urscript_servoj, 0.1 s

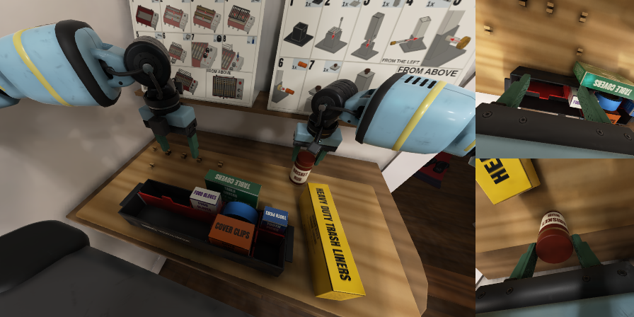R joints 129 15 -103 74 -83 79 -125, 612 -74 121, 13 1 -99, -4 100 0, 59. L joints 145 55 -106 112 -73 91 55, 461 272 196, 0 0 -100, 0 -100 0, 82. Torso joints 391. Base. Camera 199 25 477, 68 22 -70, 30 -95 0
servoj([2.2497, 0.2694, -1.8001, 1.2829, -1.4488, 1.3789, -2.1829]) # right
rq_move(118) # right
servoj([2.5352, 0.9573, -1.8452, 1.9586, -1.2819, 1.5804, 0.9642]) # left
rq_move(65) # left
set_torso([0.391])
set_base([0.000, 0.000, 0.0000])

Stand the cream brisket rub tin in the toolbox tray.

servoj([2.2502, 0.2716, -1.8004, 1.2880, -1.4492, 1.3786, -2.1801]) # right
rq_move(211) # right
